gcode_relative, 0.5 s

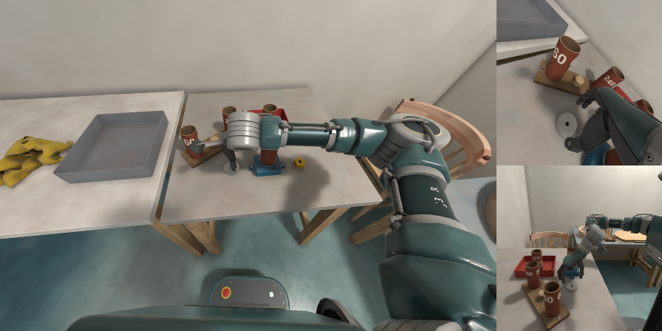R 486 73 59, -1 1 -100, 93 37 0, 70, tips 15 4 124, 24 89 126, 6 89 125, -10 41 66, -21 39 60. Base. Camera 128 0 489, 61 2 -79, 3 -100 0

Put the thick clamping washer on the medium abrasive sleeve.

G91 G1 X0.7 Y0.6 Z-2.4 A-0.6 B-0.1 C0.6 S70.1
